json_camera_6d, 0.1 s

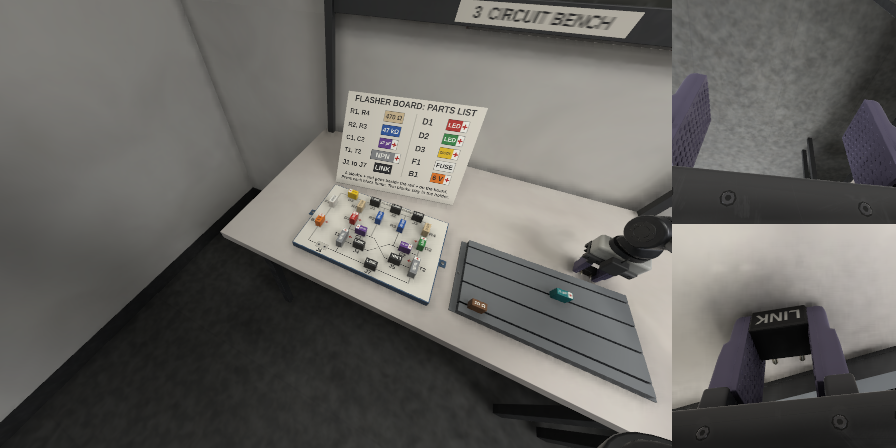R 685 126 609, 0 62 79, 75 52 -41, 32. L -564 126 267, 0 62 79, 43 -71 56, 94. Base. Head -25 52. Camera 551, 0 -62 -79
{"right": {"position": [0.685, 0.126, 0.609], "rotation": [0.664, -0.589, 0.460, 0.748, 0.521, -0.412], "gripper": 0.032}, "left": {"position": [-0.564, 0.126, 0.267], "rotation": [-0.905, -0.338, 0.260, 0.426, -0.712, 0.558], "gripper": 0.094}, "base": [0.000, 0.000, 0.000], "head": [-0.435, 0.906]}

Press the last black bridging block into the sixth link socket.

{"right": {"position": [0.685, 0.124, 0.604], "rotation": [0.664, -0.591, 0.458, 0.748, 0.521, -0.413], "gripper": 0.000}, "left": {"position": [-0.564, 0.126, 0.267], "rotation": [-0.905, -0.338, 0.260, 0.426, -0.712, 0.558], "gripper": 0.094}, "base": [0.000, 0.000, 0.000], "head": [-0.435, 0.906]}
